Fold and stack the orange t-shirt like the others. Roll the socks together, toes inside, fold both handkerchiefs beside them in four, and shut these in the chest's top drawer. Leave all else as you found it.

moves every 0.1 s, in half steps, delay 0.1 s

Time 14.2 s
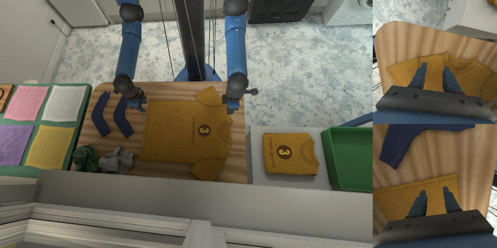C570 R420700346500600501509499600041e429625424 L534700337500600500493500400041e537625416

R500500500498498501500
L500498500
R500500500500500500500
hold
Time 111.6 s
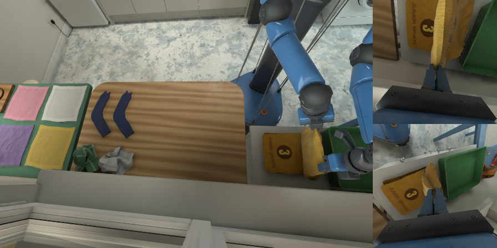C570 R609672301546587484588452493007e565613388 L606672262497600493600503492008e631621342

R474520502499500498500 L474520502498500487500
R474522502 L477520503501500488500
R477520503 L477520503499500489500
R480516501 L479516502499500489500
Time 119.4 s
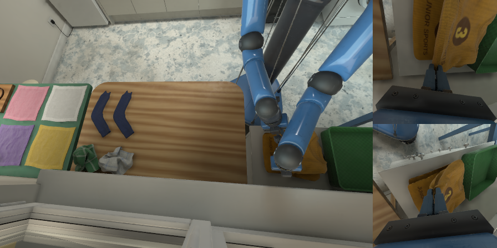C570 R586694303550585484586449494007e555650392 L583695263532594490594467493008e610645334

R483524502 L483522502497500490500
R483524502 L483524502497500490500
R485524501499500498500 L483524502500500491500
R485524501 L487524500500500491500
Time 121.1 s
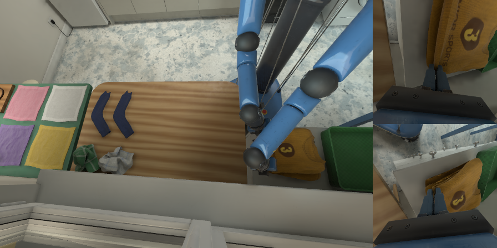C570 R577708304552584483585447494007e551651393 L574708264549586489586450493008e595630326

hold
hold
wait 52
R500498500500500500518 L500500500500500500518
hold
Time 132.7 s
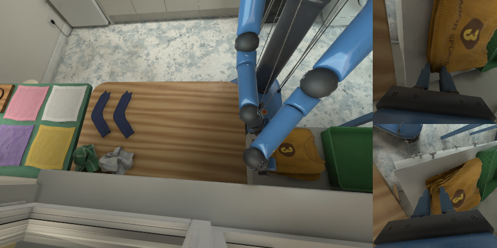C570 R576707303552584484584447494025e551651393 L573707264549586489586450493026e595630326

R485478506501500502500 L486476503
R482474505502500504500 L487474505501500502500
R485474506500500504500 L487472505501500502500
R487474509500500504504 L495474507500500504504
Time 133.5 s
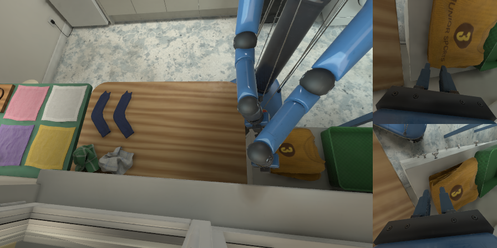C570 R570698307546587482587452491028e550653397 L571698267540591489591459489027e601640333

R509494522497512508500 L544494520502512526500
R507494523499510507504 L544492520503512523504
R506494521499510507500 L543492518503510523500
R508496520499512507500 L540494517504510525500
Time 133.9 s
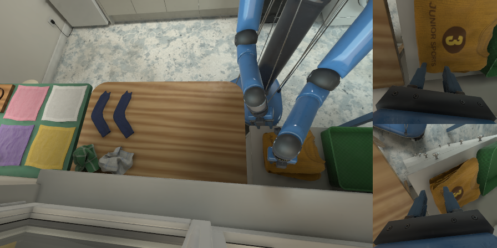C570 R572697312539589477589457484042e552657404 L581697271520597488596478481042e615652342

R507496519499510507500 L535494516502510521500
R506496515498508505503 L531494513502508517503
R504496512 L523496510502506513500
R502498508499502503500 L515496508501504506500
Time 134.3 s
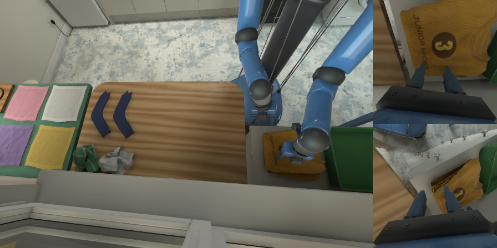C570 R574696316533591474589461478045e554659410 L589695274503599489596494473045e625657348

L509498504499502503500
R501500502
hold
L500500500
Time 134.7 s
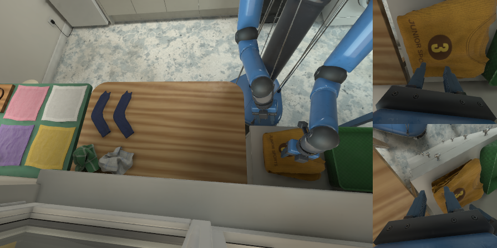C570 R574695317531591473590462477045e554659411 L591695275499599489596497471045e627658350

hold
R500492500e500494500 L500492500e499492498
R500480500e500480500 L500480500e499480498
R500466500e500466500 L500466500e499466498
R501456502e500460500 L501456502e499458498
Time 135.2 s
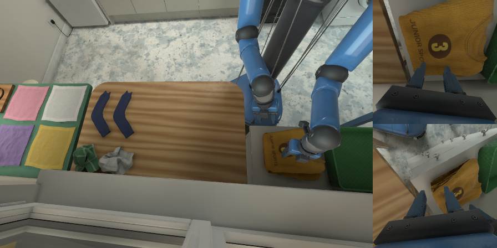C570 R574692317531591473590462477045e554657411 L591692275500599489596497471045e627656350

R501446502e501458497 L501446502e498456496
R500448500e501458497 L500448500e498458496
R500456500e499460498 L500456500e499458498
R500460500e500460500 L500460500e499460498
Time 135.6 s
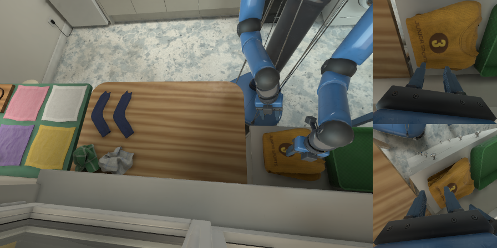C570 R574681317531591473590462477045e554648410 L591681275500599489596497471045e627647349

R500460500e500460500 L500460500e499460498
R500460500e500460500 L500460500e499460498
R500462500e500460500 L500462500e500460500
R500462500e500460500 L500462500e500460500
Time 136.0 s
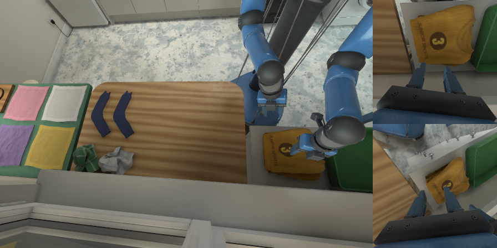C570 R574673317531591473590462477045e554639410 L591672275500599489596497471045e627638349

R500460500e500460500 L501460502e500460500
R500460500e500460500 L501460502e500460500
R501464502e501460502 L500464500e500460500
R501474502e500462504 L500474500e501462502
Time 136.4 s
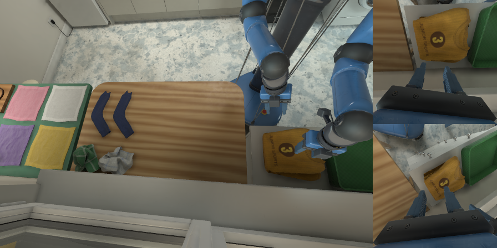C570 R574664317531591473590462477045e554631410 L591663275500599489596497471045e627629349

Re501478502 Le501478502
R500498500
hold
hold
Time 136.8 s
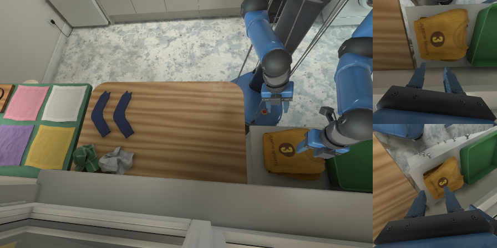C570 R574662317531591473590462477045e554626411 L591661276500599489596497471045e627624350

hold
hold
R501506502e500508500 L500504500e499506498
R501520502e500522500 L500520500e499522498
R500538500e500536500 L500538500e500536500
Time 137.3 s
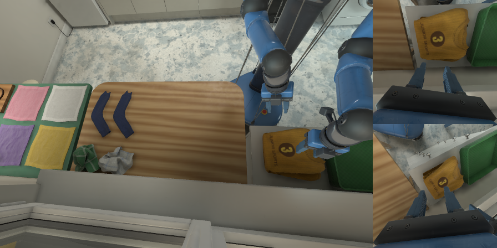C570 R574662317531591473590462477045e554626411 L591662275500599489596497471045e627625350

R499548498e500542500 L500548500e500542500
R500550500e501542502 L500552500e501542502
R500544500e501540502 L500544500e500540500
R501536502e500540500 L501534502e499538498
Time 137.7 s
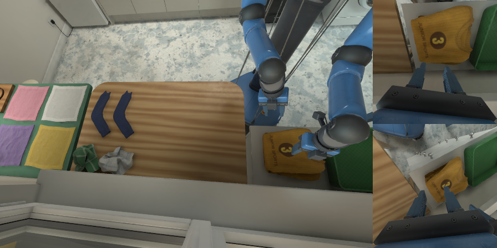C570 R574673317531591473590462477045e554635411 L591672275500599489596497471045e627633350

R501524502e501540497 L501522502e498538496
hold
L500500500
hold
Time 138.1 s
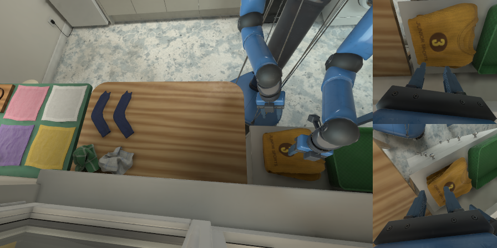C570 R574678317531591473590462477045e554642411 L591677275500599489596497471045e627641350

hold
R498500501
R503502501 L502502499
R512504501 L507506492498498501500
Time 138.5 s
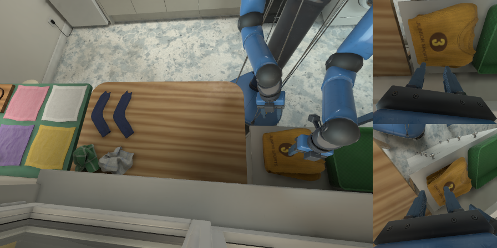C570 R574678317531591473590462477045e554642411 L591677275500599489596497471045e627640350

R523508502502498499494 L513510482496496502500
R533514503504494498500 L520514474492494502500
R543516505504492498488 L524518468487492502500
R553520507505490497500 L530522462486492503500
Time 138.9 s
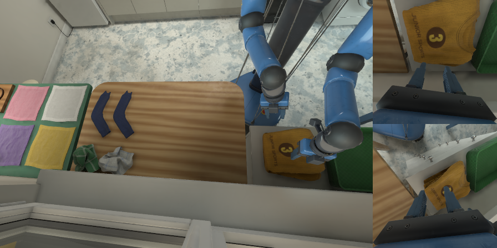C570 R580681317533591476590462479044e555642410 L594680271499599485597497475045e628641350

R559522506504488495488 L534524458484490504500
R563524504504488495500 L537526454482490505500
R564524506505490497494 L536526452482490505500
R562524506505490497500 L538526451482488505500
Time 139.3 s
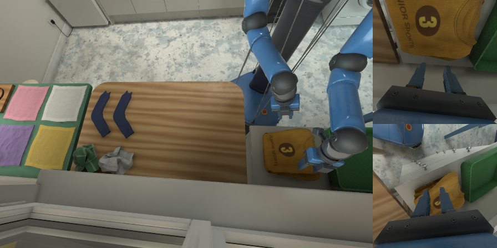C570 R593686318537591482591460485020e558641408 L602686261497596473598498482045e631641351

R562526506504488495494 L536526452482488505500
R559526506504488495500 L534528456482490505500
R554528504504490498500 L528530463486492503500
R543530500502494499500 L520532469492494502500
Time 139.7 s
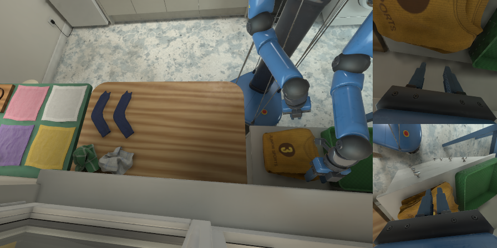C570 R606692319541591489591458491014e562639404 L609692251497592461600500491045e634642351

R536532500 L512534476
R530534498 L506536481
R525536496 L503538485
R522534495 L502538486
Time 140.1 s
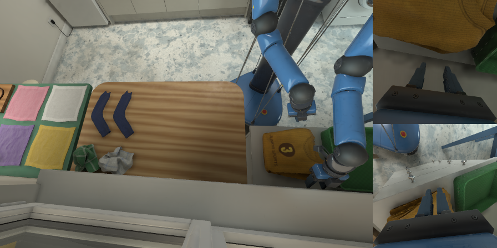C570 R614699319541591490591458493014e566637401 L612700246497591459600500493045e634641347

R521532496 L502534486
R519528497 L503530487
R517522498 L503526492
R513518500 L501520493
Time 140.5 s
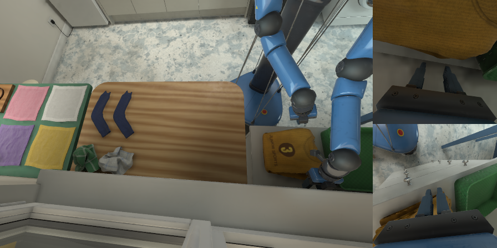C570 R619706318541591490591458493014e568635398 L612708243497591459600500493045e634639343

R509514500 L500514496
R504506498
hold
hold
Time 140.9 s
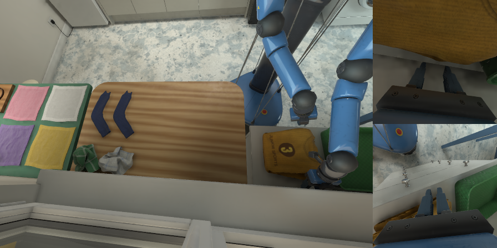C570 R620709318541591490591458493014e570634396 L612710242497591459600500493045e633638341

hold
R500504500 L500502500
R502508499 L498508501
R504512498 L499512503502500499500
R503516496 L497512504504500500500
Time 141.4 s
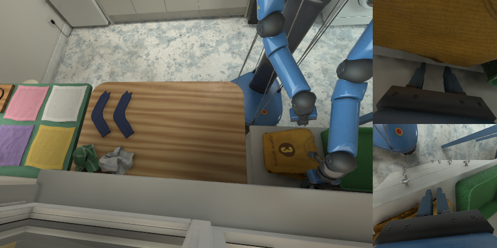C570 R620710318541591490591458493014e570633395 L612711242497591459600500493045e633638341

R504520494 L498514505504500500500
R504520494 L497518508504500500500
R504518494 L498516510504500500500
R503512489 L498510510
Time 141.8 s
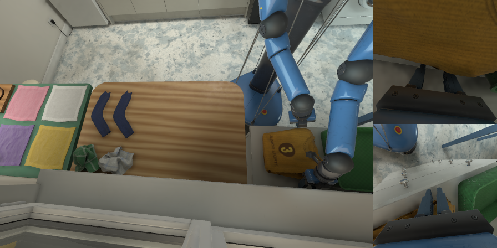C570 R621714316541591490591458493014e571631392 L612715243497593462600500493045e633637340

R502506486 L500506513502500499500
R500502487 L499502516
R497498486 L500498518
R498496483 L503494519
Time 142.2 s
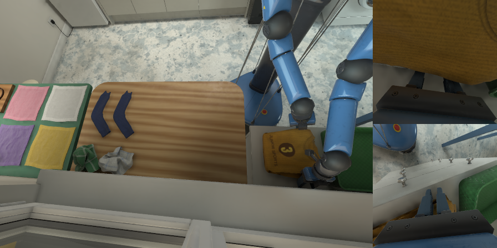C570 R621716313541591490591458493014e573627387 L612716246497593463600500493045e633638341

R499496485 L503494519
R499494485 L500496518
R499494485 L501496515
R500494487 L501494515
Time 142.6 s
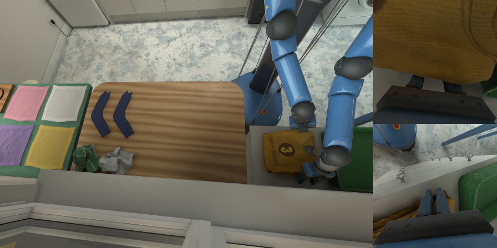C570 R621715310541591490591458493014e574623383 L612715250497593463600500493045e634640346

R499494489 L500494513
R499494489 L500496513
R500494491 L501496511
R500494491 L500496509
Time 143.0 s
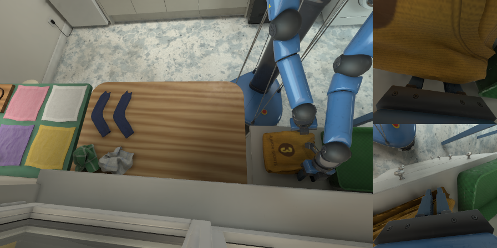C570 R621714307541591490591458493014e575620378 L612714253497593463600500493045e634641349

R499498494 L501496506
R499498494 L501496506
hold
hold
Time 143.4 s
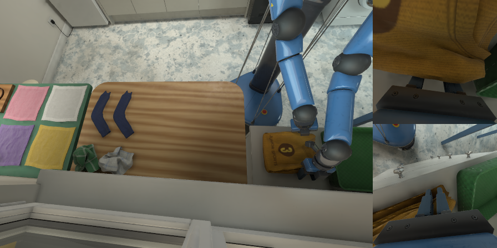C570 R621713306541591490591458493014e575616376 L612713254497593463600500493045e635642351

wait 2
L500500500
R501498502 L499500498
R501498506 L499498494
R500498513 L500496487
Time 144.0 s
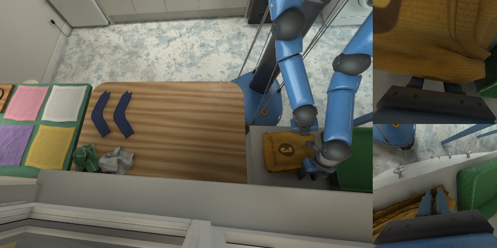C570 R621713306541591490591458493014e575617376 L612713254497593463600500493045e635642351

R500498518 L500496482
R499494521 L499494480
R498492523 L499490476
R497486524 L498486479
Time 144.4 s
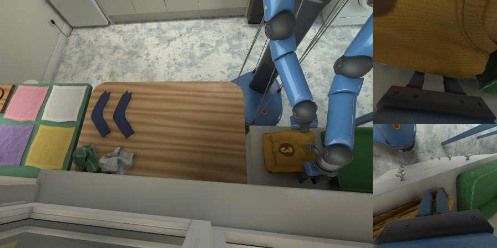C570 R621712310541591490591458492014e573624383 L612712250497593463600500493045e634641347

R494478523 L496478479
R489470519 L498470487
R485462514 L498460492
R480454513 L497452499
